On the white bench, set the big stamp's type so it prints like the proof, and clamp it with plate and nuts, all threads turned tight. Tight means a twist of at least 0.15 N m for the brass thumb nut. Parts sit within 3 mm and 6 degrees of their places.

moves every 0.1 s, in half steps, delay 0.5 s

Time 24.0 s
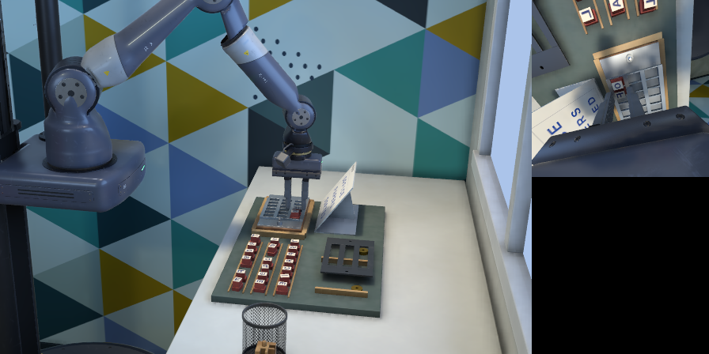C521 R521682672500600500401500513026e472555667

R449498386
R449498386499502501500
R452500386
R454504390
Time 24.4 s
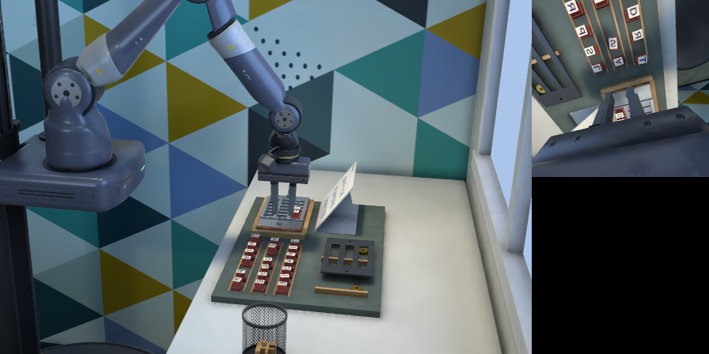C521 R512679651500600501401500514026e467549654

R458512406
R468520427499502499500
R481528459
R491528483
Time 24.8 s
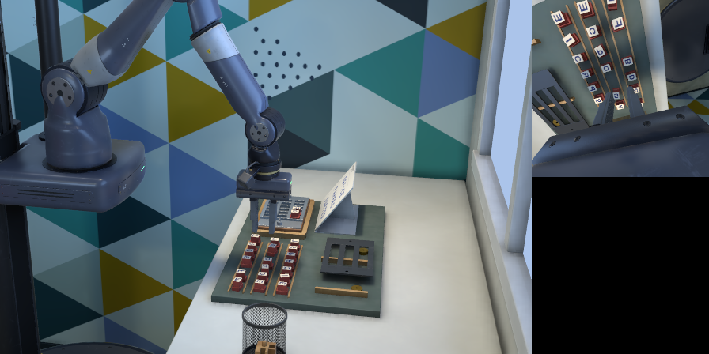C521 R501678626500600501401500514026e462546638

R499522496
R500512500
R500506500
R499504501
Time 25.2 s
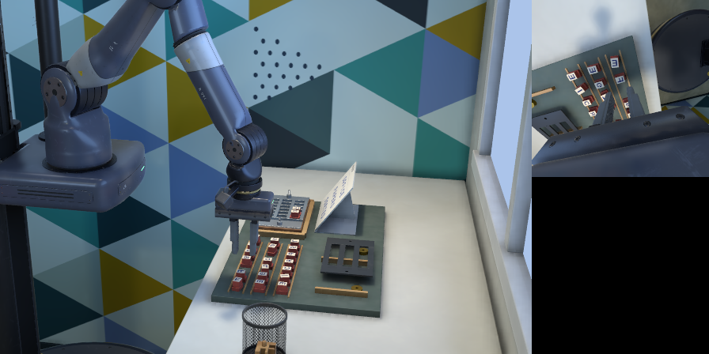C521 R492681605500600501401500515026e458548625

hold
R499500501
hold
hold
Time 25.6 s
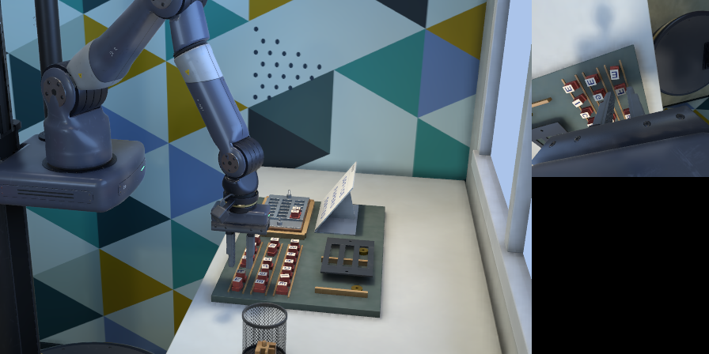C521 R492686603500600500401500515026e460552622

hold
R499508501
R499516501500498500500
R499520501
R499518499
R497514500
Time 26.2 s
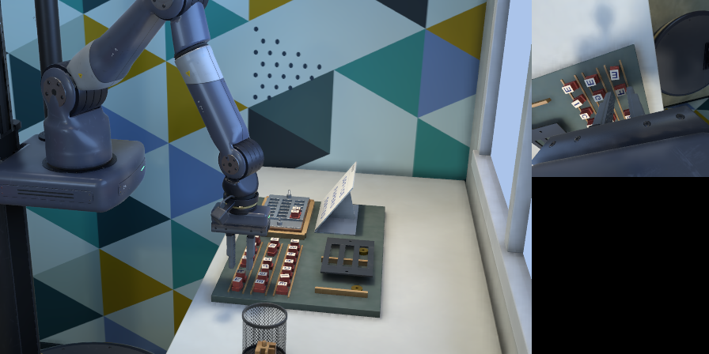C521 R492687603500600500401500515026e460552622

R497508500
hold
R500498500
R500498500500500500486
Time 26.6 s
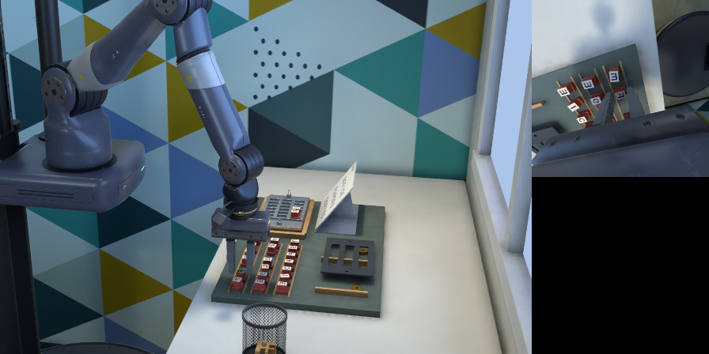C521 R492690603500600500401500514026e462554621

hold
hold
hold
hold
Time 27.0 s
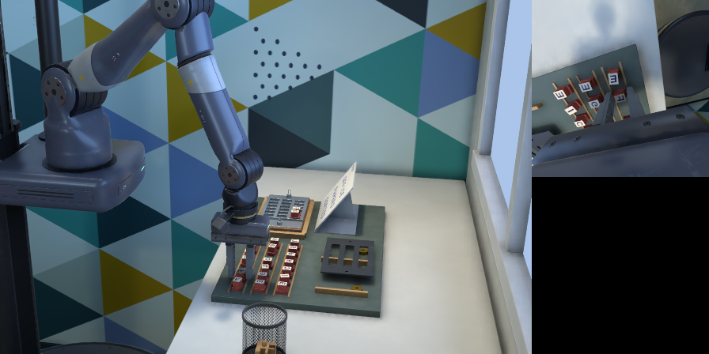C521 R491692603500600500401500514026e463556620

hold
R499482501
R500460503500496500500
R503440514500470500500
R510434530500440500500
R523448556500416500500
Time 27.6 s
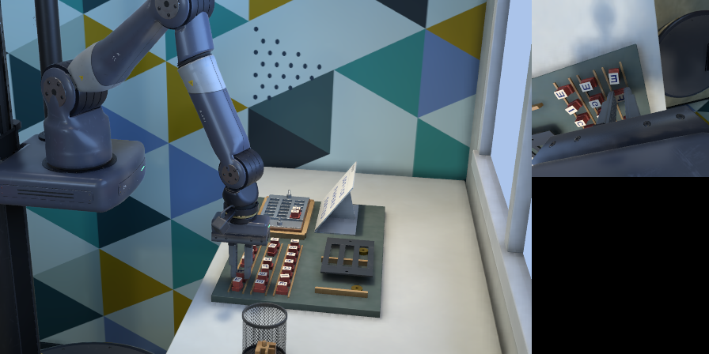C521 R492692603500600500401500514017e463556621

R531470580500400500500
R535488593500394500500
R536496594503396500500
R538500593503394500500
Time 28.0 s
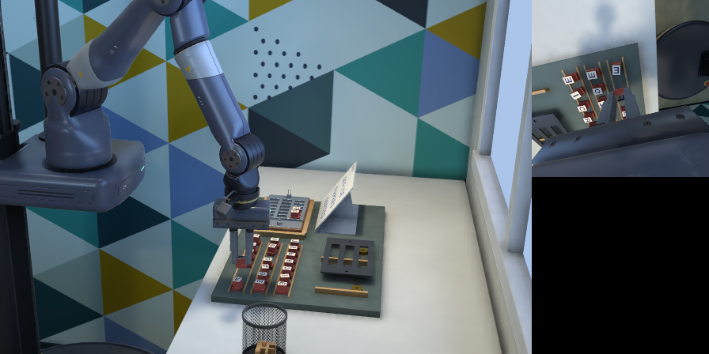C521 R492683605500600500400500499017e459550623

R536500592501394499500
R535500593501394499500
R535498593500394500500
R536498592500394500500
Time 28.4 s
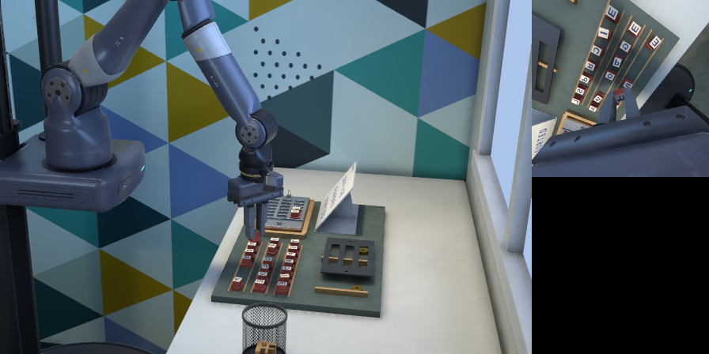C521 R499677623500600499428500431017e460545635

R538498593501392499500
R536500592501394499500
R535500590501398499500
R532500585503404500500
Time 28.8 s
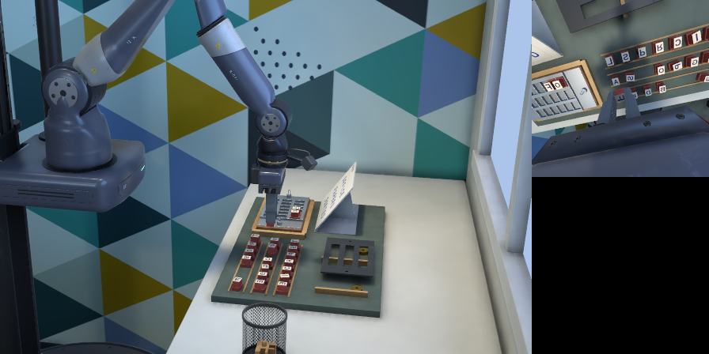C521 R508677643500600500499500400017e464546648

R529504573501414499500
R519514549501436499500
R510520527500456500500
R503518508500478500500
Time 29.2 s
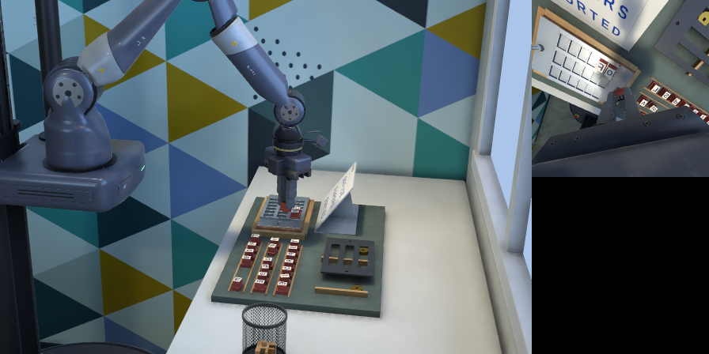C521 R516677663500600499572500430017e467549660

R499514501
R499508499
R499504499
R499502499
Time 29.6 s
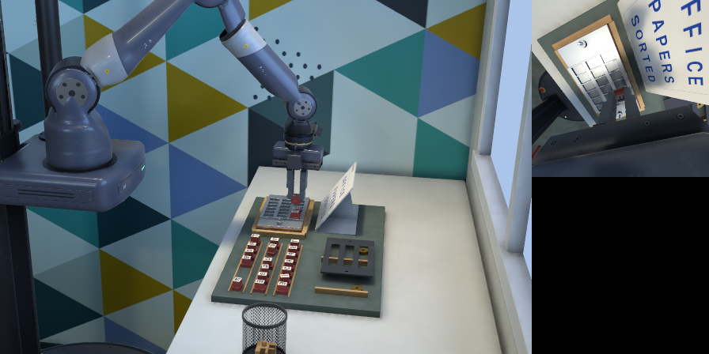C521 R522679677500600500598500480017e470553669

hold
hold
hold
R497500497
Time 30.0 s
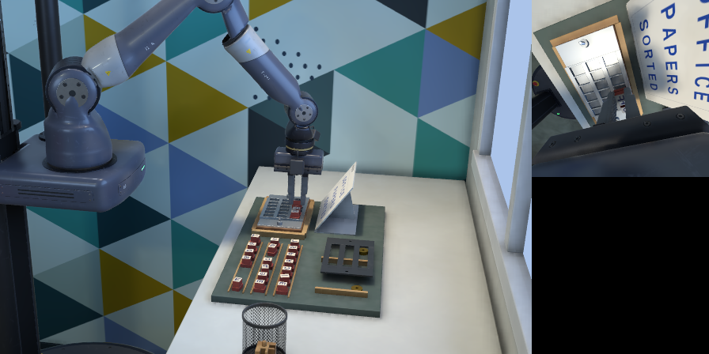C521 R522682678500600500599500486017e472556671

hold
hold
hold
hold
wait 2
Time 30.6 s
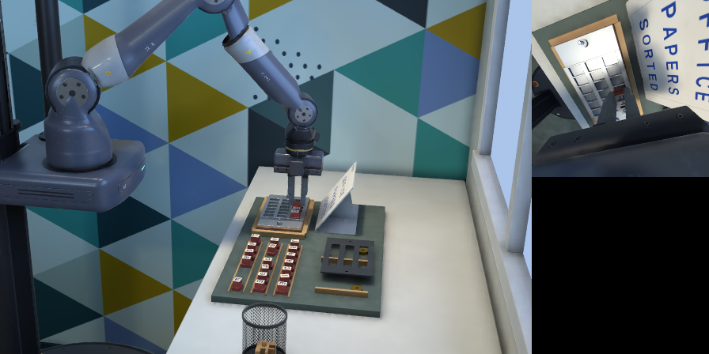C521 R522683678500600500599500486017e472556671

R499500501
R501504504
R501506504
R499504501501498499500
hold
R499500499500500500500
R499502499
R499506499
R499506499
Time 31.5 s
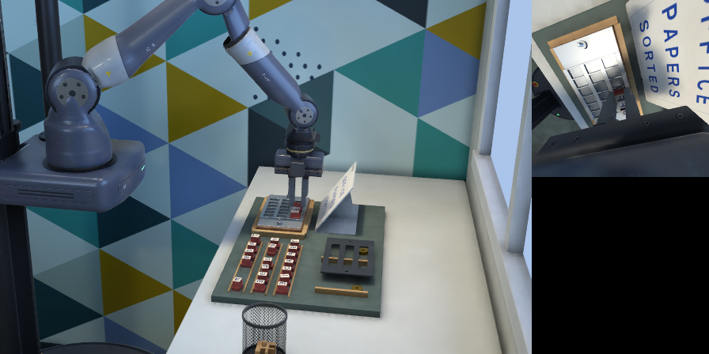C521 R522684679500600500599500486017e473557671

R499506499
R499504499
hold
R500500500
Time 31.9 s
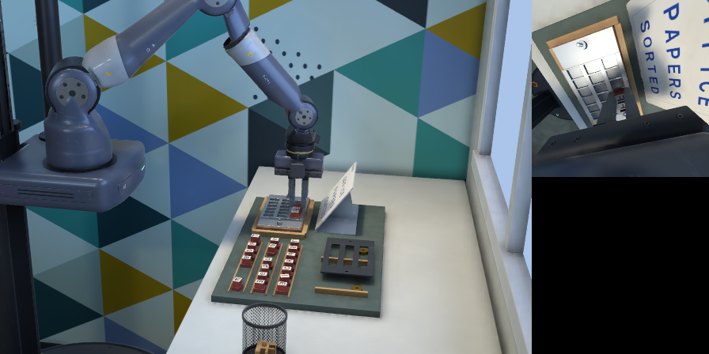C521 R522685679500600500599500486017e473558671

hold
hold
R499498499
hold
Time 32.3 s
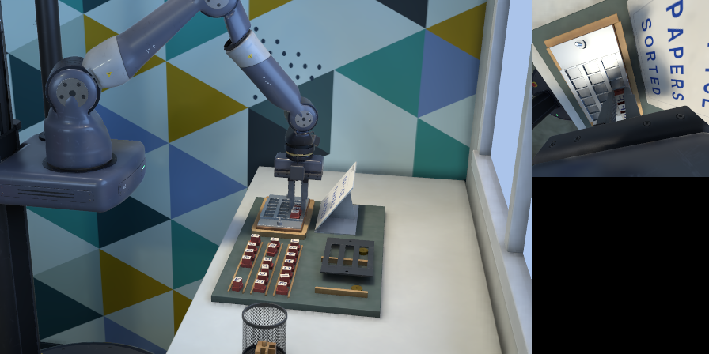C521 R522686679500600500599500486017e474559671

hold
hold
R499498499500500500510
R499498499500500500504
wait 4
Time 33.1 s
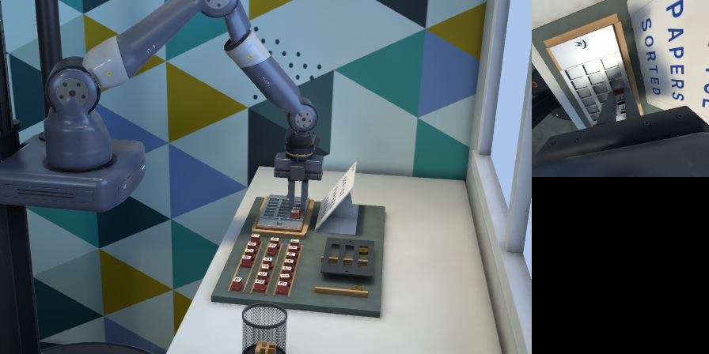C521 R522686679500600500599500486017e474559671

R499492499500500500505
R499478499
R497466483500498500500
R492464445501494499500
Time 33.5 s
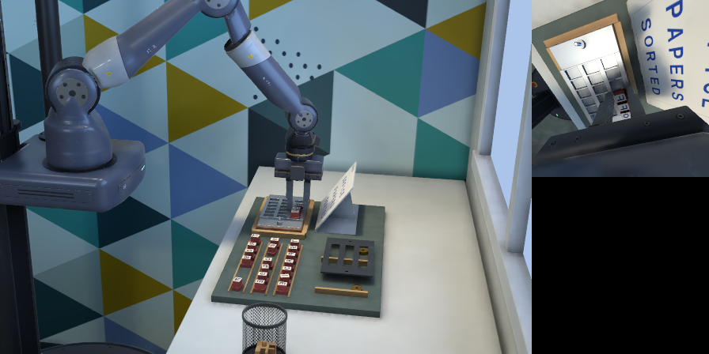C521 R522686679500600500599500486022e474559671

R489472408501492499500
R486484386500492500500
R486496377500492500500
R487500373500490500500
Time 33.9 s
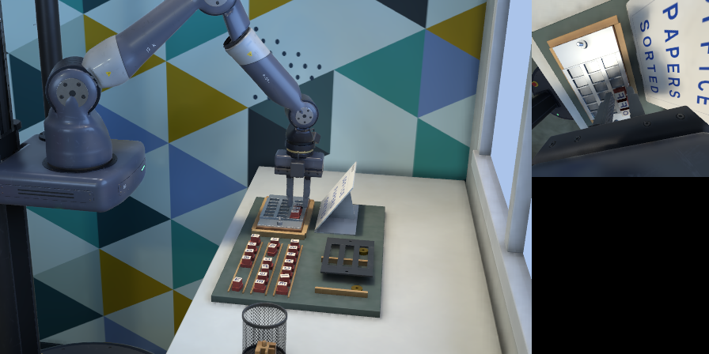C521 R522683678500600500599500487026e473557671

R487498373500490500500
R485498373499490501500
R486500374497490500500
R486500371499490499500
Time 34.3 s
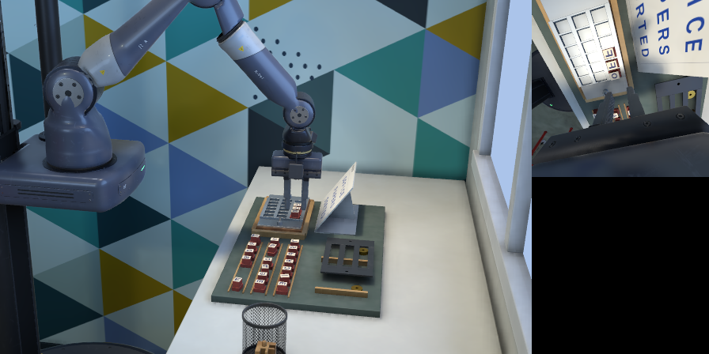C521 R520678658500600501600500492026e470552660

R486502377500492500500
R488508390500492500500
R489518411499492499500
R492528445
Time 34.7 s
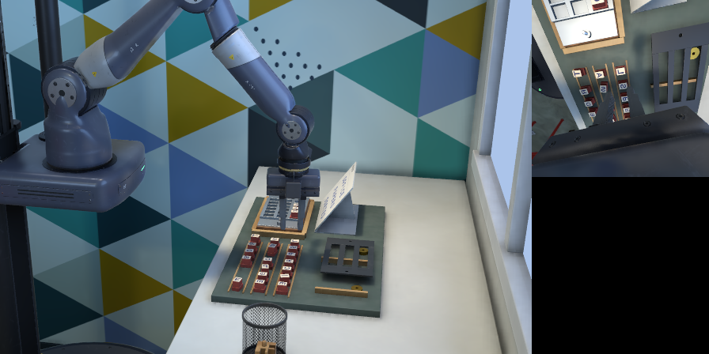C521 R517678630500600501600500500026e469552644

R496530476497498500500
R499524493
R500516500
R500508500
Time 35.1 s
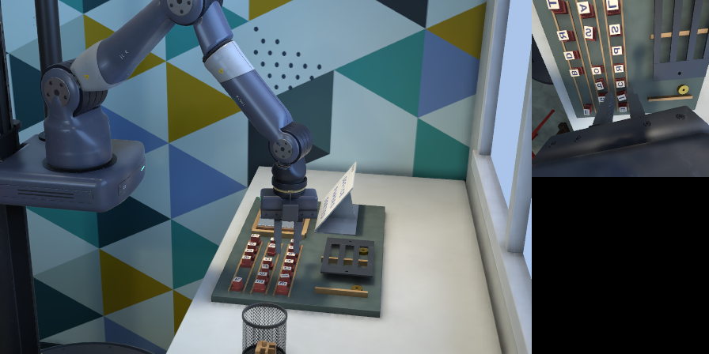C521 R515680604500600501600500507026e466556628

hold
R499500501
R499500501
hold
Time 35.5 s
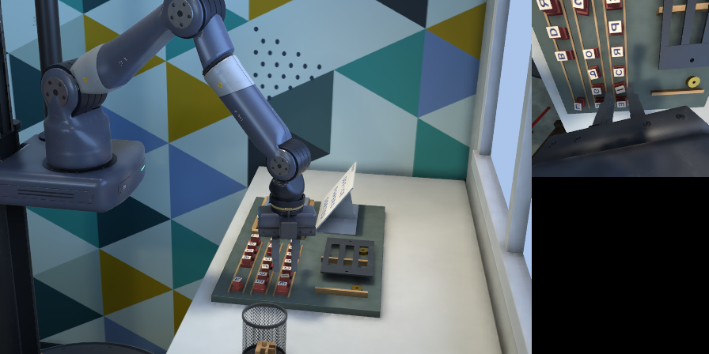C521 R514686599500600500600500508026e468561623

hold
hold
R497508503
R497516506
R497520506
